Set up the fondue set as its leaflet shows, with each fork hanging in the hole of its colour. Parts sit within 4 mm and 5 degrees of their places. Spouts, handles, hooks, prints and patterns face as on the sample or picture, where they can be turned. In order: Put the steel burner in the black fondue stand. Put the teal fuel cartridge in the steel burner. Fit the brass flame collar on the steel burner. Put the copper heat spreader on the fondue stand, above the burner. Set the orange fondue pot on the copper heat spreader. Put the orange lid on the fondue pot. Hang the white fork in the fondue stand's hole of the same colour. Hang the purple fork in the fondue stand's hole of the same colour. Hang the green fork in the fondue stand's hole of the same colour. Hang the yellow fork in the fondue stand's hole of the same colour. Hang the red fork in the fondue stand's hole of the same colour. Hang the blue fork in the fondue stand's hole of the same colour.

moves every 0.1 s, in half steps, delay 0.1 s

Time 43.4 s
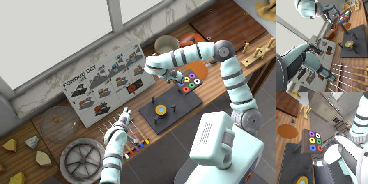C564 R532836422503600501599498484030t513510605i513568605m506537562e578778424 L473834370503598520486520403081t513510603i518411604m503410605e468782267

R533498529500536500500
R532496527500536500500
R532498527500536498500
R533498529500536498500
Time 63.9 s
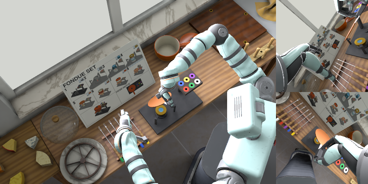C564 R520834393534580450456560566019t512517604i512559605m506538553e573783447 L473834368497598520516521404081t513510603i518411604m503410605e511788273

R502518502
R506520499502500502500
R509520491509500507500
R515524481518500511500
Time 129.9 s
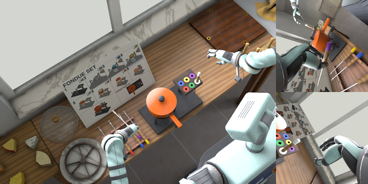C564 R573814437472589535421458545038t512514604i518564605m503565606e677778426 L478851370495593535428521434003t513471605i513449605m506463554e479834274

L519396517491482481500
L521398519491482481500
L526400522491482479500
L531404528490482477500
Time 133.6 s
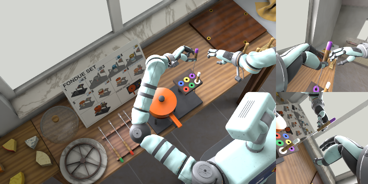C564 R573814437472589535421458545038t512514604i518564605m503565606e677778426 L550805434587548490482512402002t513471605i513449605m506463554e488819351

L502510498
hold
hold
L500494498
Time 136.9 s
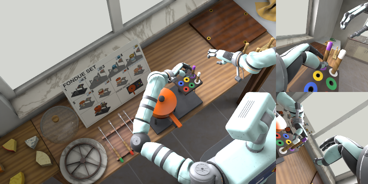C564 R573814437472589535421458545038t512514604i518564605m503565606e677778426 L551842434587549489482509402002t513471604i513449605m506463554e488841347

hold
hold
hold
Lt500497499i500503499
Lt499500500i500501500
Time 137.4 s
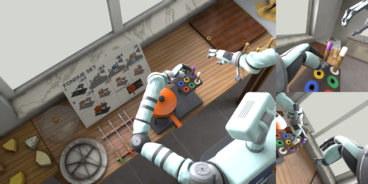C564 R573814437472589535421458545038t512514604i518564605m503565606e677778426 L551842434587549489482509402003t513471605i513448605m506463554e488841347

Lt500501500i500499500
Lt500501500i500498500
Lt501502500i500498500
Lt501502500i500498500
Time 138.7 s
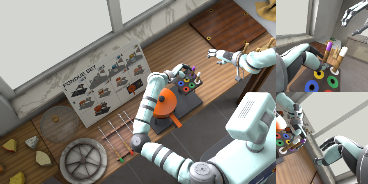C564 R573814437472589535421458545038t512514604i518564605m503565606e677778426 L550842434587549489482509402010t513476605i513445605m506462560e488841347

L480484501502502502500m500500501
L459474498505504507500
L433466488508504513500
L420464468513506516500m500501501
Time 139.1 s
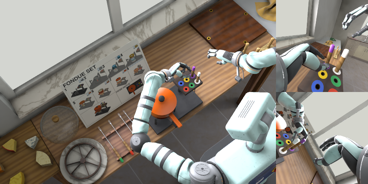C564 R573814437472589535421458545038t512514604i518564605m503565606e677778426 L543839434584552489480511403010t513476605i513445605m506462561e486838346

L421474443513508518500
L424482427513508520500
L425484422515508522500
L425484422515508522500
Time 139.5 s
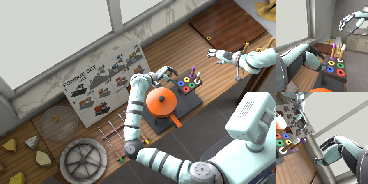C564 R573814437472589535421458545038t512514604i518564605m503565606e677778426 L525834421575565491474517405010t513476605i513445605m506463562e479834333

L425486422513508520500e473480429
L425488422513508522500
L425486422513508522500
L427486422513508522500
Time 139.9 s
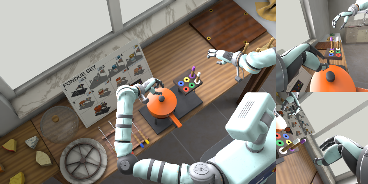C564 R573814437472589535421458545038t512514604i518564605m503565606e677778426 L508832404563578496465523409010t513476605i513445605m506463562e474830316

L427486422515508522500
L426486424515508522500
L426488424513508522500
L427488422513508522500e502488445
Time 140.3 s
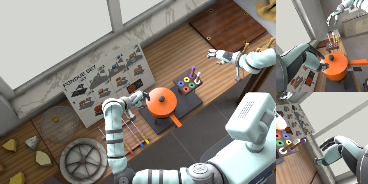C564 R573814437472589535421458545038t512514604i518564605m503565606e677778426 L491830388549587503457527414010t513476605i513445605m506463562e473826301

L427488422513508522500e503516465
L427494422514510524500e505542481
L428504424516512526500e506560497
L433520429516512526500e509568507
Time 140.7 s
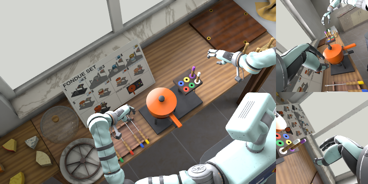C564 R573814437472589535421458545038t512514604i518564605m503565606e677778426 L474828371533594511446528420010t513476605i513445605m506463562e474834294

L437538435516512528500e511558494
L449552443519512530500e513548480
L463568455519514530500e517556479
L473582466517516530500e521562481
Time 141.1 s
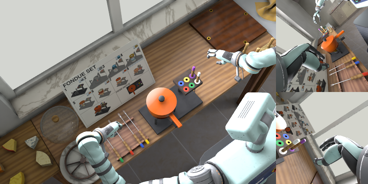C564 R573814437472589535421458545038t512514604i518564605m503565606e677778426 L461838358514596523434526430010t513476605i513445605m506463562e477847290

L482594476516516528500e528570484
L489602483516516528500e534574487
L492604485518516528500e541576492
L494600487516514526500e544572495
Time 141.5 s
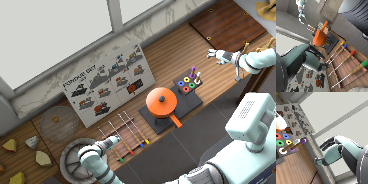C564 R573814437472589535421458545038t512514604i518564605m503565606e677778426 L456860353497593536421519442010t513476605i513445605m506463562e485863287

L496596488516512524500e545566501
L499578492513510520500
L502554498508506515500
L504530499503502510500
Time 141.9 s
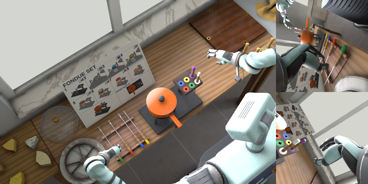C564 R573814437472589535421458545038t512514604i518564605m503565606e677778426 L454880351485587547414512451010t513476605i513445605m506463562e494876288

L502510500
hold
hold
hold
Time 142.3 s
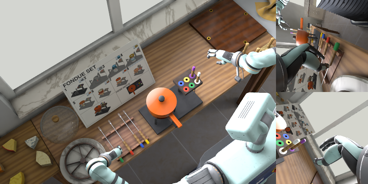C564 R573814437472589535421458545038t512514604i518564605m503565606e677778426 L454882351483586548413510451010t513476605i513445605m506463562e495877289

hold
hold
L504494499
hold
L504496499
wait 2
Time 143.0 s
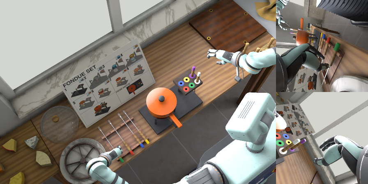C564 R573814437472589535421458545038t512514604i518564605m503565606e677778426 L455882352483586548413510451010t513476605i513445605m506463562e495877288

L502510500500504500500
L500522500
L500526500502502500500
L502522500
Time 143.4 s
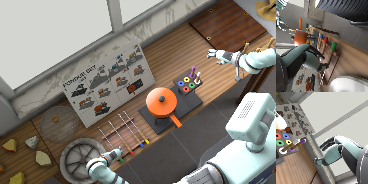C564 R573814437472589535421458545038t512514604i518564605m503565606e677778426 L454887352484586549412511453010t513476605i513445605m506463562e497879290

L502512500
hold
hold
hold
Lt500494500i500504500
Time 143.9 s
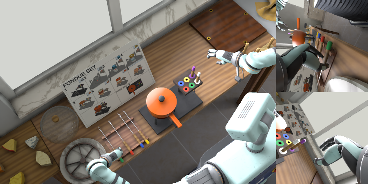C564 R573814437472589535421458545038t512514604i518564605m503565606e677778426 L454889352484586549412511453010t513476605i513445605m506463562e497880290

hold
Lt500494500i500505500
Lt500494500i500505500
Lt500496499i500504499
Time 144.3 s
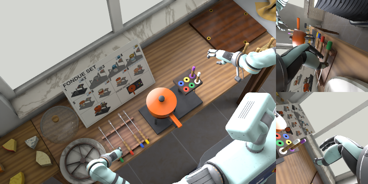C564 R573814437472589535421458545038t512514604i518564605m503565606e677778426 L454889352484586549412511453003t513472605i513448606m506463562e497880290

Lt501494497i501506497m500500498
Lm500500497
Lt500491498i501509498
Lt500491498m500500497
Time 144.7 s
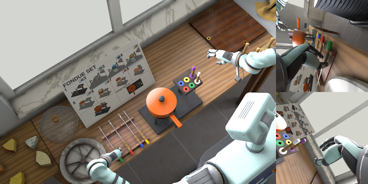C564 R573814437472589535421458545038t512514604i518564605m503565606e677778426 L454889352484586549412511453002t513471604i513449605m506463559e497880290

hold
hold
L502480500497500496500m500500497
L502460500495498493500e479478497
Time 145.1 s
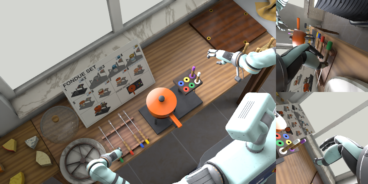C564 R573814437472589535421458545038t512514604i518564605m503565606e677778426 L454887352485586548412511453002t513471605i513449606m506463557e496878289

L507434503493494491500
L514414510492490487500
L523404519492488485500
L532400525493484483500e468454501
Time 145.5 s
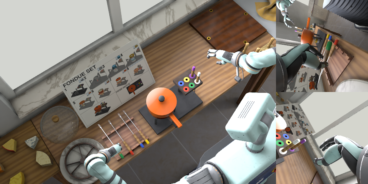C564 R573814437472589535421458545038t512514604i518564605m503565606e677778426 L457870354490590542417516446002t512471605i513449606m506463555e489869286

L534400527493482483500e471456506
L537400529493482483500e469450509
L537402529493482483500e469446511
L537402529493482483500e470442513
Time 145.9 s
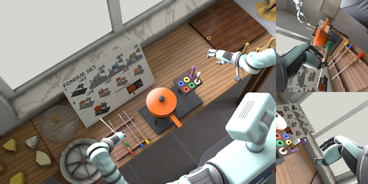C564 R573814437472589535421458545038t512514604i518564605m503565606e677777426 L465849361497594535428522434002t512471605i513449606m506463555e482857288

L539402530493482483500e470438517
L539402530493482483500e474434518
L541404532493484483500e477432524
L546408536493484481500e480432527
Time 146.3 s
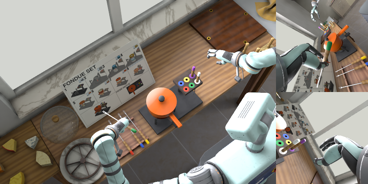C564 R573814437472589535421458545038t512514604i518564605m503565606e677777426 L473828368505596529441526423002t512471605i513449606m506463555e476842291

L552414539490484477500e485436533
L559420544488484475500e488438540
L564428549488486474500e491444550
L569438552488488472500e495456557
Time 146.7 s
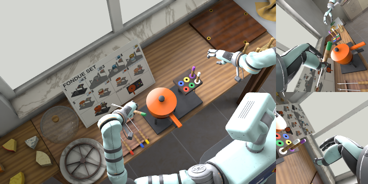C564 R573814437473589535421458545038t512514604i518564605m503565606e677778426 L486811377520596521456528414002t512471605i513449606m506463555e473827299

L575446553487490470500
L577456555485492470500
L579468555485494468500
L581478556487496468500
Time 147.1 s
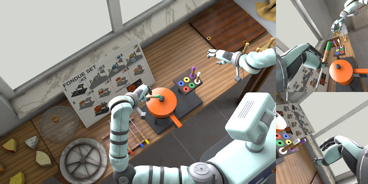C564 R573814437473589535421458545038t512514604i518564605m503565606e677778426 L503802390541591511469526409002t512471605i513449606m506463555e473820312

L581486556487498468500
L583492556485498466500t502492498
L584500558485498466500
L584506558485500466500
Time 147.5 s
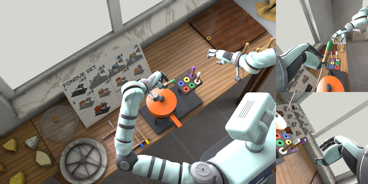C564 R573814437472589535421458545038t512514604i518564605m503565606e677778426 L521800402562578502476521405002t513471605i513449606m506463555e476820326

L583508556487500466500e527532569
L583510554487500466500
L585512554487502468500
L581512552487502470500
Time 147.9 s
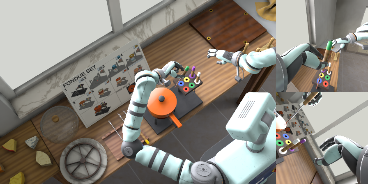C564 R573814437472589535421458545038t512514604i518564605m503565606e677777426 L540802415580560494480516403002t513471605i513450606m506463555e482825340

L561510539490500477500
L540506524494500485500
L520502511
hold
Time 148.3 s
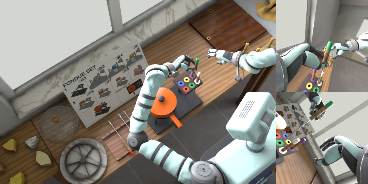C564 R573814437472589535421458545038t512514604i518564605m503565606e677777426 L549803422587549490482512402002t513471605i513450606m506463555e486829347

L501498496502498498500
hold
L500496498500500500500
hold
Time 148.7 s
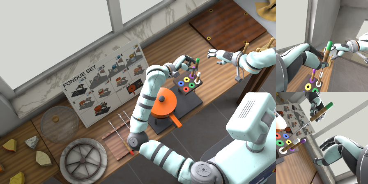C564 R573814437472589535421458545038t512514604i518564605m503565606e677777426 L549803421587548491482513402002t513471605i513450606m506463555e486829347

hold
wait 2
L499498496
L499498494
hold
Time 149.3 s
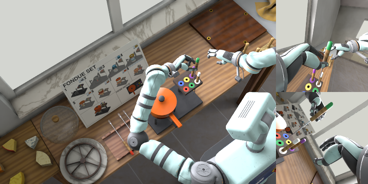C564 R573814437472589535421458545038t512514604i518564605m503565606e677777426 L549803421587548491482513402002t513471605i513450606m506463555e486829347

hold
hold
L497502494
L497508492
L497508494
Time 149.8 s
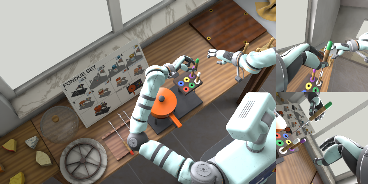C564 R573814437472589535421458545038t512514604i518564605m503565606e677777426 L549804421587548491482513402002t513471605i513450606m506463555e485830346

L499506496
L499508496
L502508498
L502504498
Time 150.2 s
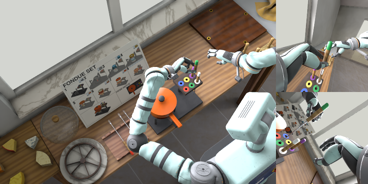C564 R573814437472589535421458545038t512514604i518564605m503565606e677777426 L549807420587548491482513402002t513471605i513450606m506463555e485832345

hold
hold
hold
L500510500
L502524502498500502500
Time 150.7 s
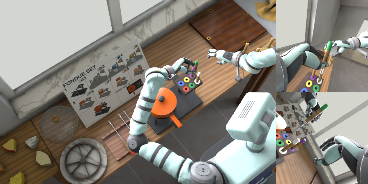C564 R573814437472589535421458545038t512514604i518564605m503565606e677777426 L549807420587548491482513402002t513471605i513450606m506463555e485833345

L502540502
L502556500498500500500
L502568498498500500500
L502572498
